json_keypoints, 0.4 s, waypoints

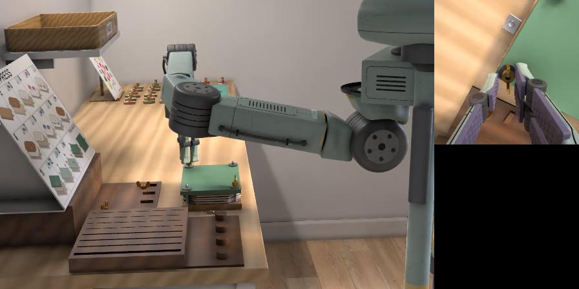R 740 -147 80, 0 0 -100, -84 54 0, 20. Base. Camera -134 1379 587, 44 -86 -27, -89 -45 -3
{"arm": {"points": [740.5, -146.5, 200.3, 756.9, -157.3, 80.3, 723.5, -135.9, 80.4]}, "base": [0.0, 0.0, 0.000]}

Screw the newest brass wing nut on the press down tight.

{"arm": {"points": [764.3, -136.3, 202.7, 772.7, -141.3, 82.6, 755.3, -131.6, 82.7]}, "base": [-0.1, 0.1, 0.000]}
